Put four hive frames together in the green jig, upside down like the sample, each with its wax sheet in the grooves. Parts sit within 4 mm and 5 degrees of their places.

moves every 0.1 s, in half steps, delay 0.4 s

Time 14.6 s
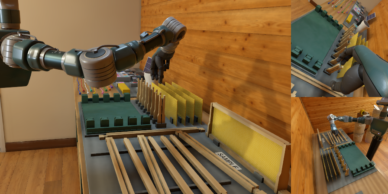C515 R513556525499600500474500596051t515514624i523580625m507580626r490540566l479539560e464534453

hold
R498500499
R499500497500502500500
R500500494500504500500
R501500490500504500500
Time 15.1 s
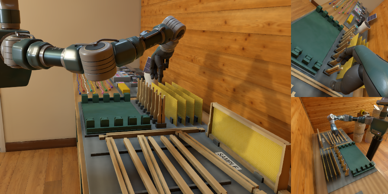C515 R512555526500600500472500596051t515514624i523580625m507580626r490540566l479539560e464529452

R501500490500504500500
R501500492
R499498496500502500500
R496498499
hold
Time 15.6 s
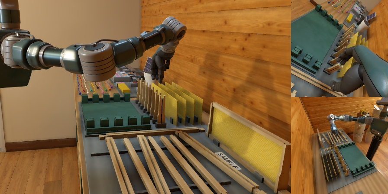C515 R513556524500600500474500597051t515514624i523580625m507580626r490540566l479539560e464530452

hold
R497500501
R497508501
R497520501
R496540501
R496558501
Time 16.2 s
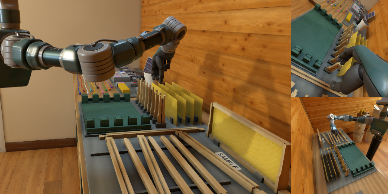C515 R513556523500600500475500597051t515514624i523580625m507580626r490540566l479539560e463530451

R497576501
R497590501
R497598501
R497598501e492524493
R497598501503502499500
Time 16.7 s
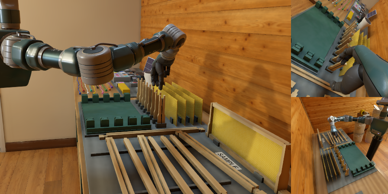C515 R513564523500600500475500597051t515514624i523580625m507580626r490540566l479539560e462533450

R497594501
R497584501
R497568501
R496546501
R496528501
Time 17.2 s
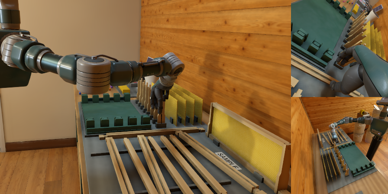C515 R513590523500600500476500597051t515514624i523580625m507580626r490540566l479539560e461540448

R497512501
R496506501
hold
Ri502502501
hold
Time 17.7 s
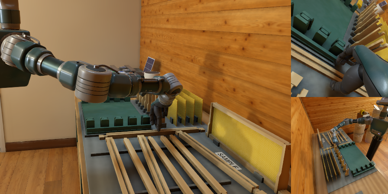C515 R513606523500600501476499597051t515514624i523580625m507580626r490540566l479539560e460546449

R490494499
R482490498
R470486495
R460480493
R458480493i503503500
R459482495i506503499
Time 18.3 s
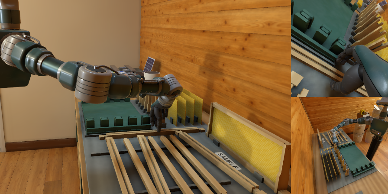C515 R513607523500600501477499597051t515514624i523580626m507580626r490540566l479539560e460546449

R465488499i508502499
R468492500499492504500i510501499
hold
Ri511501500
Ri511500500
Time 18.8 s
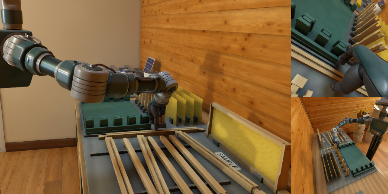C515 R510604522502600501479500598052t515514624i517581626m506581626r490540566l479539560e457544443

Ri511500500
Ri511500500
Ri511499500
R479496500i511499500
R479488500i511499500
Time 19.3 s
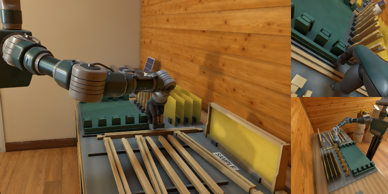C515 R509603522503600500480500598052t515514624i519581625m506581626r490540566l479539560e456543443

R479474500i511498500
R484446499i506499500e505486504
R499426502i495500501e507476504
R503410503i492501501
R501398503
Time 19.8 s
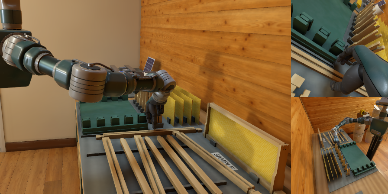C515 R508603522502600500479500598052t515514624i525581625m506580626r490540566l479539560e456543443

R497388501i497500500
R496390501
R496402501
R497418501
R497440501
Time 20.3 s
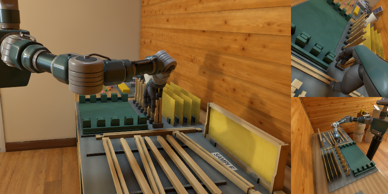C515 R507582522500600500476500597052t515514624i525581626m506580626r490540566l479539560e457537442

R498464499
R498482499
Re502492501
hold
hold
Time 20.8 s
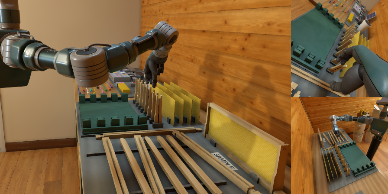C515 R507559522500600500476500597052t515514624i524580626m506580626r490540566l479539560e459532445

hold
hold
R496498505500498500500e503494503
R499498508
R501498509500498500500
R504500508499498502500
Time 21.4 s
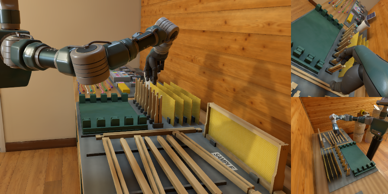C515 R507557522500600500476500597052t515514624i524580626m506580626r490540566l479539560e460531445

R507498504
R510496501
R511494499
R509494497501502498500
R506494494
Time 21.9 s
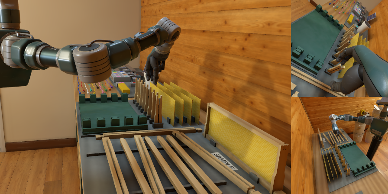C515 R508557523499600500474500597052t515514624i524580626m506580626r490540566l479539560e461530447

R502496494
hold
R497498501
hold
hold
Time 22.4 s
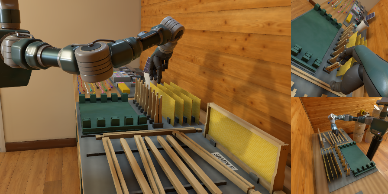C515 R511556522500600500475500597052t515514624i524580626m506580626r490540566l479539560e462530449

R496508501t500502501i500497500m500497500
R496520501t500505501i500495500m500495500
R496540501t500505500i500495500m500495500
R495558503t500505500i500494500m500495500
R493576502499502497500t500505500i500495500m500495500
R494590500t500501500i500498500m500499500
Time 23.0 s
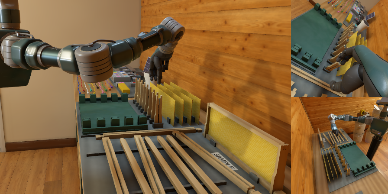C515 R511557522500600500475500597049t515514624i524579626m506579626r490540566l479539560e462530449

R494596500t500511498i499494499m500494499r500500499l500500499
R493598502t500502500i500499500m500499500r500500501e495526496
R493598502t500508499i499495499m500496499r500500499e496524499
R493594502t500497500i500502500m500501500r500500501e497524501
R493582502t500497500m500501500l501500500e499524504
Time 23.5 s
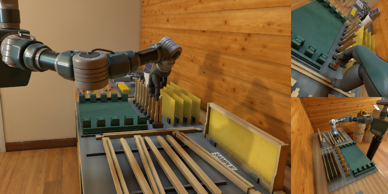C515 R511576522500600500476500597036t515521625i524572626m506572625r490540566l479539560e460535446

R495566503e500522506
R496546501e502518507
R496528501e503508505
R496512501e501504503
hold
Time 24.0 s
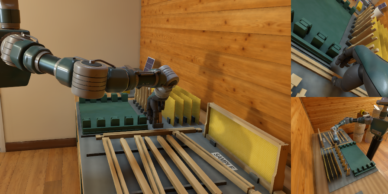C515 R509601522500600500476500597031t515524624i523570625m506570625r490540566l479539559e459542446

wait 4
R497496501
hold
hold
R497498501
hold
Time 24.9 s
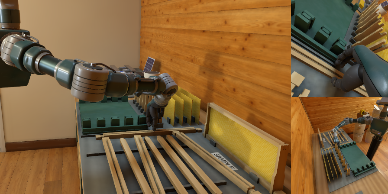C515 R509606522501600500476500597033t515523624i523571625m506571625r490540566l479539559e459544446

R499500502
R508506501
R516514501499498502500
R512526502
R502534501500500500500
R496524499
hold
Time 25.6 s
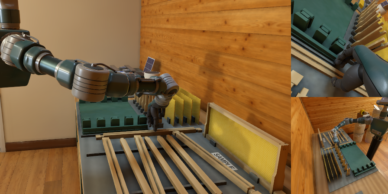C515 R511607522500600500476500597033t515523624i523571625m506571625r490540566l479539559e459544447

hold
R497504503i501503501
Rt500502500i501501501m500498500
Rt500504500i501498501m500495500
Ri500498501
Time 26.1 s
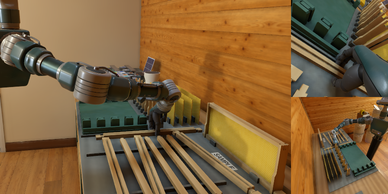C515 R512612522500600500476500597032t515523624i523568625m506571625r490540566l479539559e460547449

Rt500504500i500496500m500495500
Rt500504500m500496500
Rt500507499i500497499m500497499r500500499
Rt502523493i498490497m499491496r500500497l500500498
Rt503529489i498486495m499488494
Rt503527490i498487496r500500497l501500497
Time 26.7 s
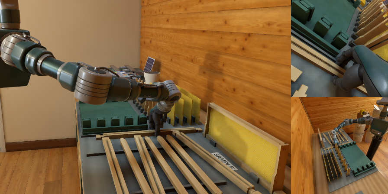C515 R512612523500600500476500597023t515526624i524564625m506565625r490540566l479539559e460547450

Ri498485496m500487495r500500497
Rt503525491r500500497l501501498
Rt502523492i498486496m499488496r500500497l500500498
R498496499t502520493i499488496m499490496r500500497l500500498
R498488499t502517495i499491497m499492497l500500498
R496474501t501514496i499492497m500493497r500501497l500501498
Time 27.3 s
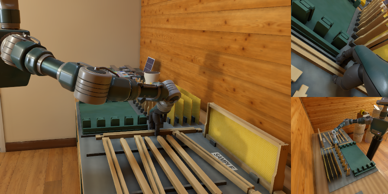C515 R512612523500600500476500597020t515529624i523564625m507564625r490540562l479539556e460547450

R494450500500502500500t501513497i499493498m500494498l500501498
R488430498500504500500t501512497m500495498
R475416494500512500500t501515496i499492498m500494498r500501499l500501499
R457414490500520500500t502517495i499491497m500493497l500501499
R443428488500528500500t502520494i499490497m499491497r499501499
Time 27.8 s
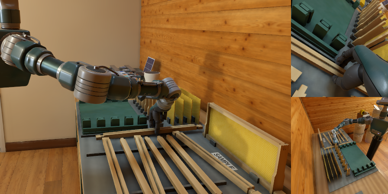C515 R512609522500600500476500597021t515528624i523564625m506564625r490540558l479540553e460546449

R437450488500532500500r499501499
R437462494500536500500t502521494
R442470504499538502500m500491496r500501499
R447476515499538502500t502520494
R452482525501538503500t502519494m500492496
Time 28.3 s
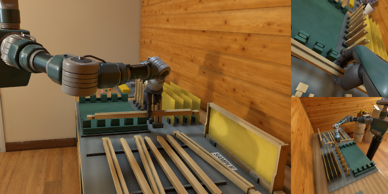C515 R502589520500600500493500600021t515528624i524563625m506564625r490542557l478541551e454538438

R460488533501538503500t502518495i498491497m500492497
R466492542500538500500t502517495
R471494550500538500500t502518495
R473498557502538501500m499492497e529504528
R479502565502538501500
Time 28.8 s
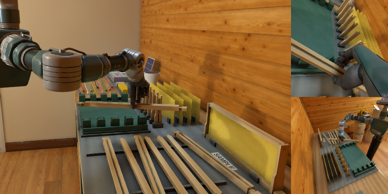C515 R489583523499600500527500596021t515528624i524563625m506564625r490543556l478541551e445533429

R484506570500538500500
R486510575500538500500
R489512580502538501500
R490512583502538501500
R492514584502538501500
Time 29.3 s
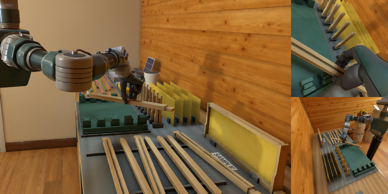C515 R482583538499600501557500582021t515528624i523564625m506564625r490543556l478541551e451535435

R492514584500538500500e544522606
R490514583500538500500e536518610
R491512581500538500500e527518612
R491512579502536501500e517518610
R493510567500530500500
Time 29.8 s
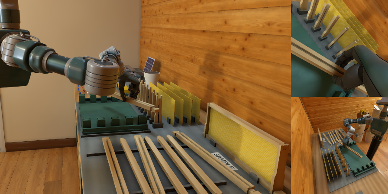C515 R481587559499600502582500558021t515528624i523564625m506564625r490543556l478541551e466542458

R494510551500524500500
R495512530500514500500
R496514513501506498500t502519494i499490497
R498510506
hold
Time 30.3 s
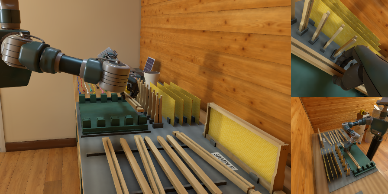C515 R480590579499600502596501530021t515528624i523564625m506564625r490543556l478541551e472547487

R496498501500500500500
R496498501
hold
R497504501501498503500
R497510501503498505500
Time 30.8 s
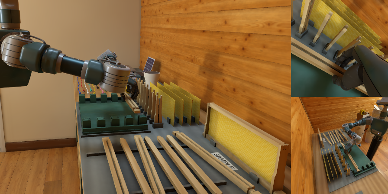C515 R480593582500600502597500525021t515528624i524564625m506564625r490543556l478541551e472549493

R497514501503498503500
R497516501
R497516501
R497516501
R496516501
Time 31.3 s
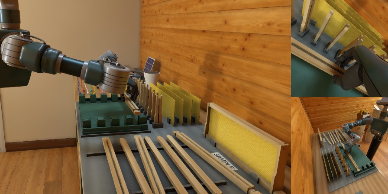C515 R479594582497600503597502526021t515528624i524564625m506564625r490543556l478541551e472550492

R496514501
R497510501
hold
hold
Rt502520494
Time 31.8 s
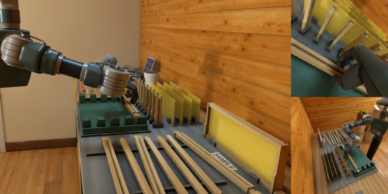C515 R479599582497600504596502526021t515528624i524564625m506564625r490543556l478541551e471552492

R498500499502500501500
R498508499
R498520499504500501500
R498532499506500502500
R499538497506500502500
R498532499504500501500
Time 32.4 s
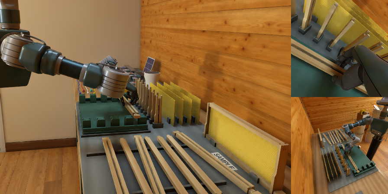C515 R479600582497600504596502526021t515528624i524564625m506564625r490543556l478541551e471553491

R499522502e497506495
R497510501e501498498
hold
hold
hold
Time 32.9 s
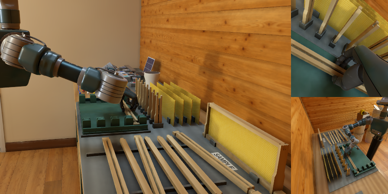C515 R479608582495600508596502526021t515528624i524563625m506564625r490543556l478541551e469557489

R497502501t501510498i499495499m500496499
Rt500501500i500499500m500499500
Rt500499500i500501500m500501500
Rt500499500i500502500m500502500
Rt500499500i500503500m500503500
R496500501t500498500i500503500m500504501
Rt500493499i500511500m500511501r500500503l500500502
R497498501t500488500i500518500m500519501r500499504l500499503
R497490501t500490500i500513500m500521501r500498507l501498506
R497480501i500506500m500517500
